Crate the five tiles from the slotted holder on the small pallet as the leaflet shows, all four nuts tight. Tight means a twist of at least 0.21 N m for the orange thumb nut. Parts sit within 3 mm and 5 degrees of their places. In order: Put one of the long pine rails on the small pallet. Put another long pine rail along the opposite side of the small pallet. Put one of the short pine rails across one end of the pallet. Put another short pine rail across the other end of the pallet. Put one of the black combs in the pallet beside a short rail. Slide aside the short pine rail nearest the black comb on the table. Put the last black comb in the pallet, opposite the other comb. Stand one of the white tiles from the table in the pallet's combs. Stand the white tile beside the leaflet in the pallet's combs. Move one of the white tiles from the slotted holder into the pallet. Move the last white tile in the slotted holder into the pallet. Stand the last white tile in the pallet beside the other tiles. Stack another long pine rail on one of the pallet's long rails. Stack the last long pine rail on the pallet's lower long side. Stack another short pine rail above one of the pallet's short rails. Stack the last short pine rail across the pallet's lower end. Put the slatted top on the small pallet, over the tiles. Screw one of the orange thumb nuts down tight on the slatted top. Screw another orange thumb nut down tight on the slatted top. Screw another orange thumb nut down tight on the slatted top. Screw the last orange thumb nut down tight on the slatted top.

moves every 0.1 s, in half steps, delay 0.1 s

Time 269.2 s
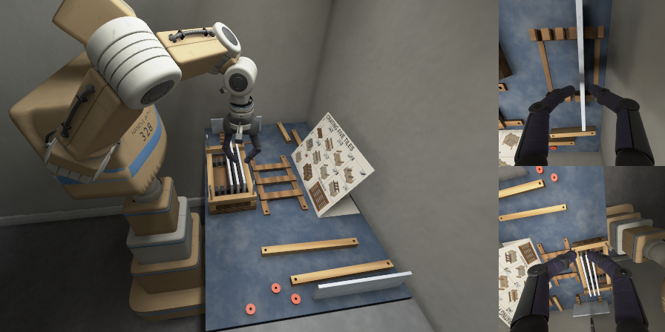C542 R498604376500600500400500509015t500484646i500516647e461525333 L486663552500600500486500599021t500520646i500481646e437572541

L500538496
L500546496
L499540497
L497530497
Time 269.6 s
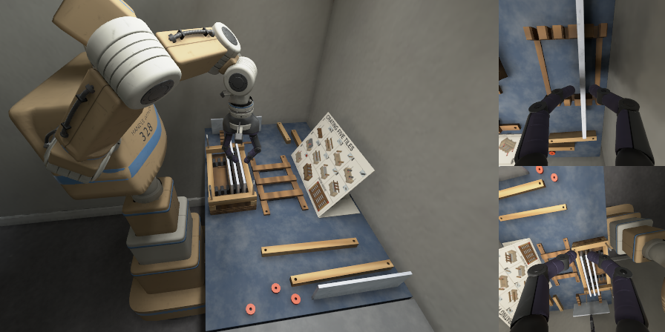C542 R498604376500600500400500509015t500484646i500516647e461525333 L487671551499600500486500599021t500520646i500481646e439577539

L497520497
L497508497
hold
L496496498
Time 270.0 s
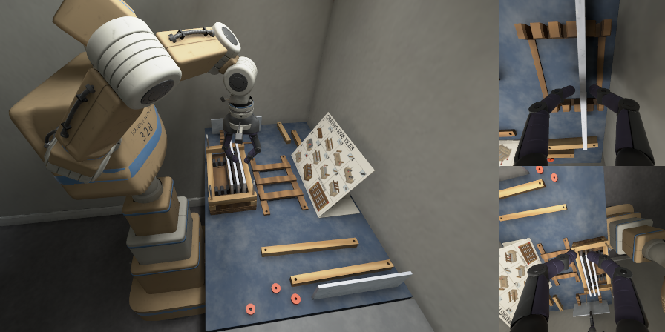C542 R498604376500600500400500509015t500484646i500516647e461525333 L487675551500600500486500599021t500520646i500481646e440579539

hold
Lt500496500i500504500
hold
Lt500496500i500505500
Lt500496500i500505500
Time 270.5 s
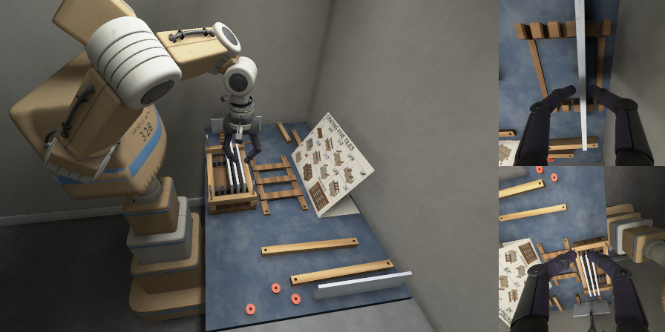C542 R498604376500600500400500509015t500484646i500516647e461525333 L487675551500600500486500599015t500516646i500484646e440579539

Lt500496500i500505500
Lt500496500i500505500
Lt500501500i500505500
Lt500496498i500507497
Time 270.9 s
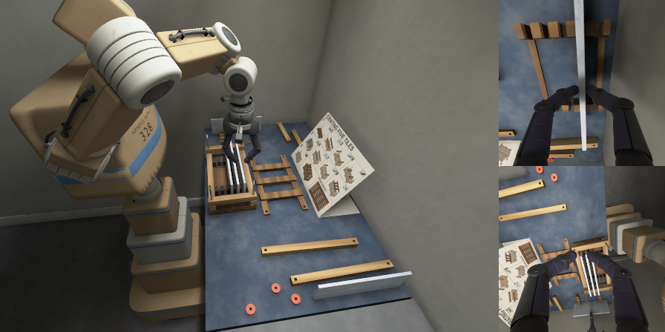C542 R498604376500600500400500509015t500484646i500516647e461525333 L487675551500600500486500599008t500513646i500489647e440579539

Lt500485493i500521489
Lt500475487i500532479
Lt500473485i500535476
Li500535476
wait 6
L497484497
L497472497
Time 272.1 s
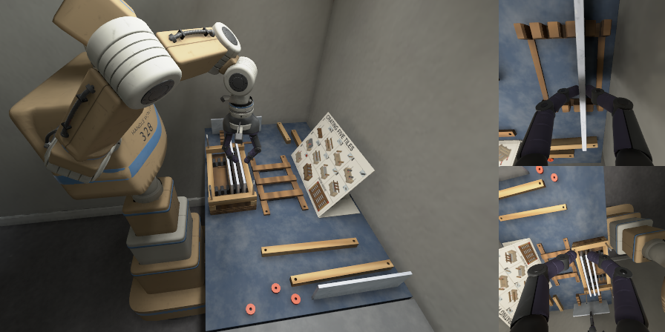C542 R498604376500600500400500509015t500484646i500516647e461525333 L487675551500600500486500599003t500511645i500491646e439579539

L499456497
L497442497
L497426497
L497420497
